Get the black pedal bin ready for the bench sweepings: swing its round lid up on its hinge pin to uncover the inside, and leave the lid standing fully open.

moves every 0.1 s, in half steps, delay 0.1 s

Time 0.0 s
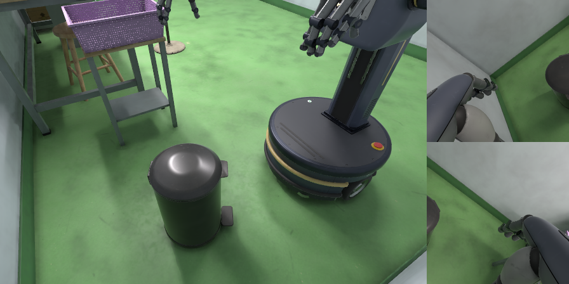C543 R474564463500600500413500451096t515488623i521606624m504606625r487607622l472604602e517551545 L554543360500600500587500549096t515512623i521394624m504394625r487393622l472396602e629536327

hold
R500504500 L500504500
R500514500e500514500 L500514500e500514500
R500530500e500530500 L500528500e500530500
R500542500e500542500 L500542500e500542500
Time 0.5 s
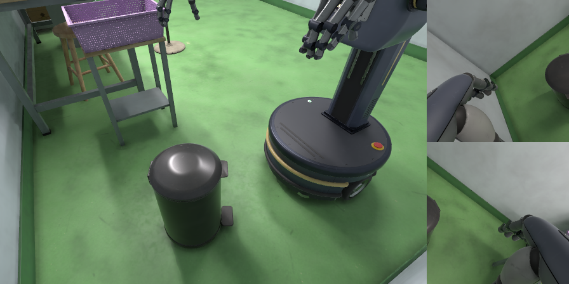C543 R474566463500600500413500451096t515488623i521606624m504606625r487607622l472604602e517552545 L554545360500600500587500549096t515512623i521394624m504394625r487393622l472396602e629537327

R500552500e502546502 L500552500e504548500
R500550500e502544502 L500552500e504546500
R500544500e502540502 L500544500e502542500
R500534500e500536500 L500534500e500536500
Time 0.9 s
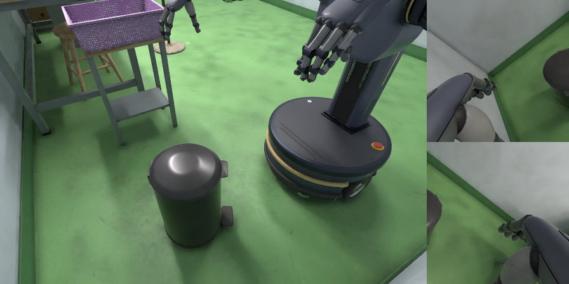C543 R474577463500600500413500451096t515488623i521606624m504606625r487607622l472604602e517561545 L554556360500600500587500549096t515512623i521394624m504394625r487393622l472396602e629547327

R500534500e500536500 L502534500e500534500
R500534500e500536500 L500534500e500536500
R500534500e500534500 L500534500e500534500
R500532500e500532500 L500532500e500532500
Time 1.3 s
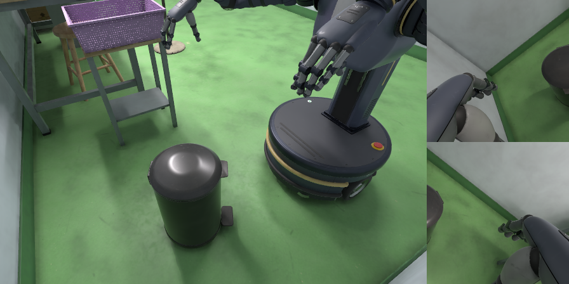C543 R474584463500600500413500451096t515488623i521606624m504606625r487607622l472604602e518569545 L554563360500600500587500549096t515512623i521394624m504394625r487393622l472396602e629555327

R502530500e500532500 L500530500e500532500
R500530500e500532500 L500530500e500532500
R500530500e500532500 L500530500e500532500
R500532500e500532500 L500532500e500532500
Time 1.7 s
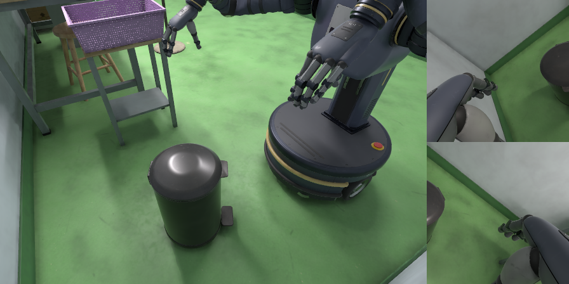C543 R474591463500600500413500451096t515488623i521606624m504606625r487607622l472604602e518576545 L554570360500600500587500549096t515512623i521394624m504394625r487393622l472396602e629561327

R500530500e500532500 L500530500e500532500
R500522500e498528498 L500522500e498526500
R500510500e496518498 Le496516500
hold
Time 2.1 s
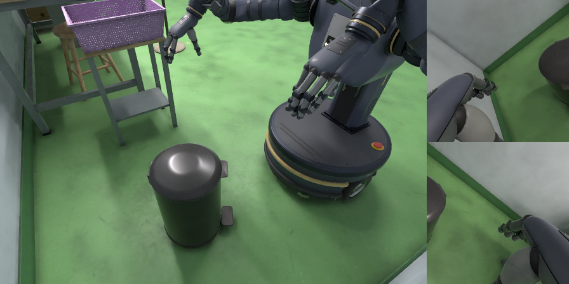C543 R474597463500600500413500451096t515488623i521606624m504606625r487607622l472604602e517583545 L554575360500600500587500549096t515512623i521394624m504394625r487393622l472396602e629568327

hold
hold
hold
L475524530497506512500t500495501i500504501m500505500r500505500l500503502e502500498
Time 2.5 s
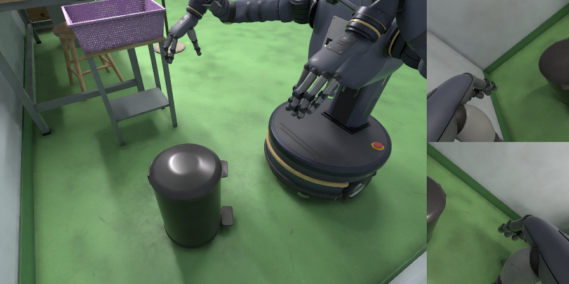C543 R474596463500600500413500451096t515488623i521606624m504606625r487607622l472604602e517583545 L554575360500600500587500549096t515512623i521394624m504394625r487393622l472396602e628568327

L451546558494514526500t500489501i500512501m500512500r500512500l500509505e490514503
L442560567492516529500t500488501i500514501m500512500r500512500e477532506
R500500500 L444566566492516529500t500487500i500511500m500512500r500512500l501509504e471552510
L447572562493516532500t500488500i500511500m500512500r500512500l501510503e477566512
